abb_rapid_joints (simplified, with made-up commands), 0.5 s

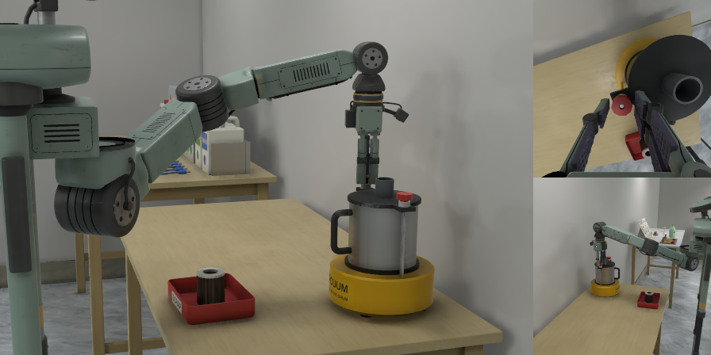R joints -52 113 87 63 70 103 3, 802 190 261, 0 0 -100, -29 -96 0, 40. Torso joints 612. Base. Camera 153 -1314 557, 27 95 -19, 96 -27 0
MoveAbsJ [-52.1,113.4,87.1,62.7,70.1,103.1,3.4], v10, fine, tool0;
g_MoveTo 40.1;
Set_torso [611.7];
Set_base [0.0,0.0,0.0];

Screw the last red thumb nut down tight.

MoveAbsJ [-52.2,117.0,93.1,62.8,64.4,99.7,-62.8], v50, fine, tool0;
Set_base [-0.1,0.0,0.0];
